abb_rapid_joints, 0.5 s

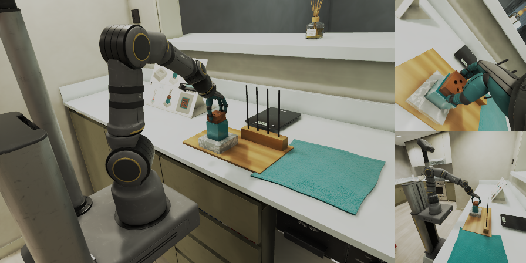R joints 44 4 61 118 -28 26 38, 484 103 1038, 0 2 -100, 100 0 0, 44, tips 13 9 105, 18 65 105, 4 66 105. Torso joints 570. Base. Camera -208 -547 1416, 61 67 -42, 71 -70 -9
MoveAbsJ [43.8,3.7,60.5,118.2,-28.1,26.1,37.8], vmax, fine, tool0;
g_MoveTo 43.9;
Set_thumb [12.8,9.1,104.6];
Set_index [18.3,65.4,105.4];
Set_middle [3.5,65.8,105.5];
Set_torso [570.4];
Set_base [0.0,0.0,0.0];

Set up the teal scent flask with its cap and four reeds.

MoveAbsJ [43.9,3.7,60.6,118.1,-27.9,26.2,37.6], vmax, fine, tool0;
g_MoveTo 50.7;
Set_thumb [12.7,5.0,104.5];
Set_index [18.4,69.2,105.3];
Set_middle [3.3,69.7,105.5];
